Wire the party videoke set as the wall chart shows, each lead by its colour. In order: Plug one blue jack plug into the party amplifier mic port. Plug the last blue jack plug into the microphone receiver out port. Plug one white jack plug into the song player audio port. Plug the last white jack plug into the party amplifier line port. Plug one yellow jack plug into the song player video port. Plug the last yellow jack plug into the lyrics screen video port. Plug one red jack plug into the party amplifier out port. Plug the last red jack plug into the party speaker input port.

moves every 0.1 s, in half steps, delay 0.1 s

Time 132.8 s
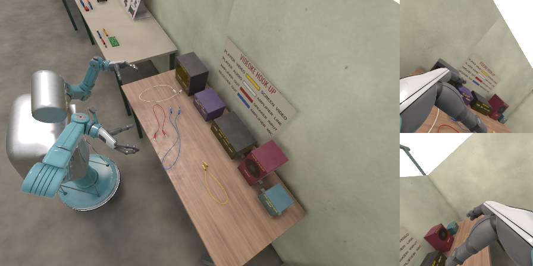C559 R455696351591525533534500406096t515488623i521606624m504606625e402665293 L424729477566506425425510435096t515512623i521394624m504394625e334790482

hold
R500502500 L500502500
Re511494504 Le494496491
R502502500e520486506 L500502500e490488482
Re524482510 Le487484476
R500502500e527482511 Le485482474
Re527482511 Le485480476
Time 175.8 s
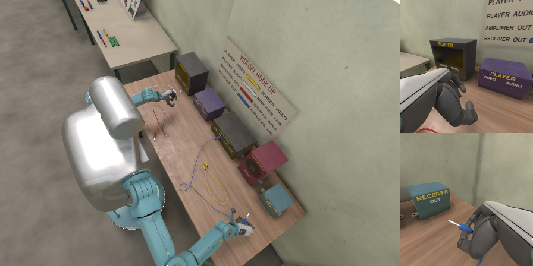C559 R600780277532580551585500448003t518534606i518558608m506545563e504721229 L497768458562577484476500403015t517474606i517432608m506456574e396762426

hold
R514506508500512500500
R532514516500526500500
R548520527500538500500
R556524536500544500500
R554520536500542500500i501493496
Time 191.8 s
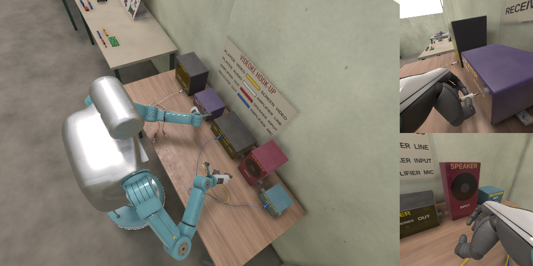C559 R569768340516577562597500475015t517525606i517568608m506544574e509744249 L540786450543586528554501416000t518466606i519445608m507455562e460747418

L507500503e506492501
Le502496500
Lt501495498i501505497
Lt501494497i501506496
Lt501493497i501507496
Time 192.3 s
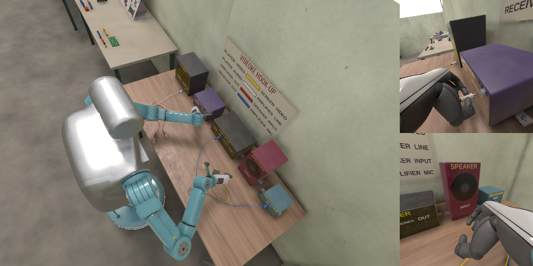C559 R569768340516576562597500475015t517525606i517568608m506544574e509744249 L541786451543586527554500416000t518465606i519445608m507455562e461746418

L500500500t501492496i501508495
hold
hold
hold
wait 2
L502500500502500498500t501493496i501507496
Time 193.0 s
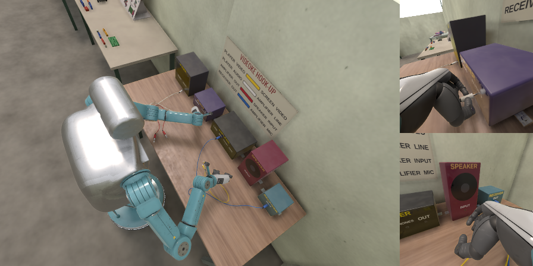C559 R569768340516576562597500475015t517525606i517568608m506544574e509744249 L541786451543586527554500416000t518465606i519445608m507455562e461746418

L502500502508500488500t502492496i502508495
L505500503509500484500i502509495
L509500504506500491500t501489494i502511493
L512498508t502487493i502513492
L514496508t502485492i502515490
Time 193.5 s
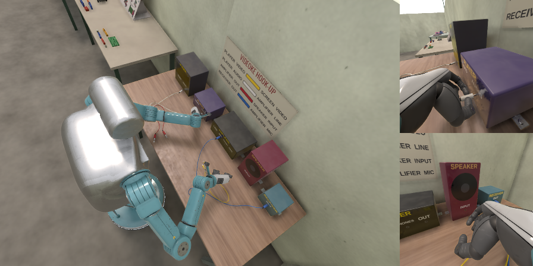C559 R569768340516576562597500475015t517525606i517568608m506544574e509744249 L542786451549581532554500416000t518465606i521445608m507455562e459748418

L513496506t503484491i502516489
L516496507t504482489i504518487
L518496511e515482505
L518496511e515482505
Le511488502
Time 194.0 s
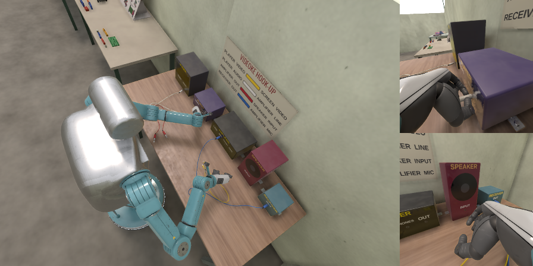C559 R569768340516576562597500475015t517525606i517568608m506544574e509744249 L544786452549581532554500416000t517465606i519445608m507455562e462745418

hold
hold
L505498503t502489494i503512493
L502498502t500498499i500502499
L502500502t500501500i500499500
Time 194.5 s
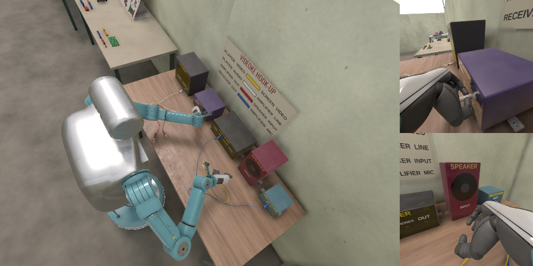C559 R569768340516576562597500475015t517525606i517568608m506544574e509744249 L544786452549581532554500416000t517465606i519445608m507455562e462745419

L500500500t500502500i500498500
L491502496500502500500t501503500i500498500
L480504490500504500500t500503500i499498500
L473506485500504500500t500504500i499493499m500501503
L475504485500504500500t500501500i499495499m500501506
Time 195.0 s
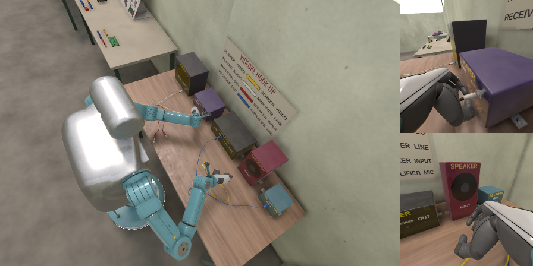C559 R569768340516576562597500475015t517525606i517568608m506544574e509744249 L541786451550581531552500415005t517468606i518442609m507455562e459747420

L486502490t501500501
Lm500500506
L500500500m500500506
hold
Lt500497500i500503500m500500503
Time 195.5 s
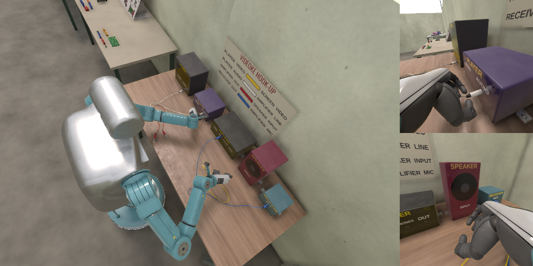C559 R569768340516576562597500475015t517525606i517568608m506544574e509744249 L538787449551581530551500414008t518469606i518437608m507456572e455750420

Lt500495500i501505500
hold
Li501505500
Li500505500
Lt500499500i500505500
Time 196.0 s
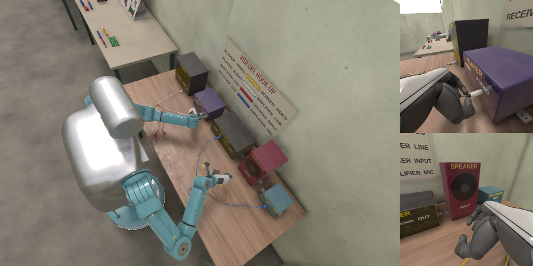C559 R569768340516576562597500475015t517525606i517568608m506544574e509744249 L538787449551581530551500414000t518464607i519443608m507456574e455750420

Lt500503500i500505500
Li501505499
Li501506499
hold
Lt500497499i500502498
